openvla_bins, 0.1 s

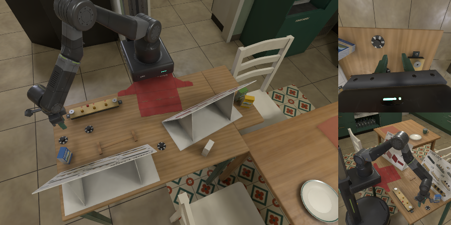R -526 53 1012, -5 53 84, -46 -76 46, 39. Base. Camera 1770, 4 -54 -84

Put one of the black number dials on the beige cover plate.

128 135 125 129 112 103 89 128 128 128
